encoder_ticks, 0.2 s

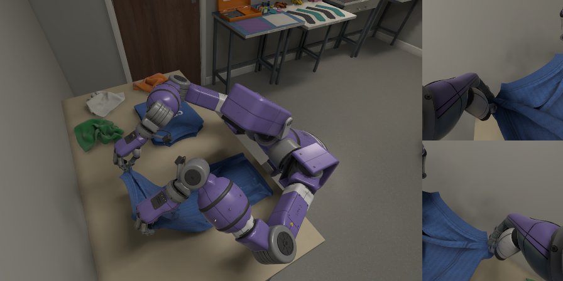R joints 152 36 -86 95 -112 81 -121, 644 -111 1022, 21 0 -98, 98 0 21, 0, tips 15 47 121, 23 55 125, 5 54 124, -12 50 122. L joints 133 33 -59 95 54 -95 50, 645 118 1023, 21 0 -98, -98 0 -21, 0, tips 15 -46 121, 19 -59 126, 4 -58 125, -12 -51 122. Torso joints 225. Base. Camera 651 465 1697, -34 -59 -73, -87 48 2
3773,2462,1074,3125,777,2969,674,0,15,47,121,23,55,125,5,54,124,-12,50,122,3565,2419,1376,3125,2666,964,2619,0,15,-46,121,19,-59,126,4,-58,125,-12,-51,122,225,0,0,2048

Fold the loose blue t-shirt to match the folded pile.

3774,2463,1074,3126,776,2969,674,0,20,74,105,19,33,115,5,45,120,-12,50,122,3565,2418,1376,3125,2666,963,2620,0,20,-72,106,20,-35,115,5,-47,119,-12,-52,122,225,-2,0,2049
